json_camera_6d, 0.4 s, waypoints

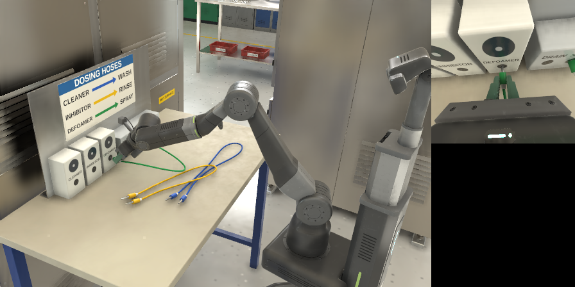R -370 58 1582, -61 53 59, 42 -42 81, 15. Base. Camera 1693, 3 -88 -48
{"arm": {"position": [-0.370, 0.058, 1.582], "rotation": [-0.675, -0.737, -0.033, 0.419, -0.420, 0.805], "gripper": 0.015}, "base": [0.000, 0.000, 0.000]}

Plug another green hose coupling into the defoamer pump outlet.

{"arm": {"position": [-0.393, 0.052, 1.591], "rotation": [-0.675, -0.737, -0.032, 0.419, -0.419, 0.805], "gripper": 0.000}, "base": [0.000, 0.000, 0.000]}
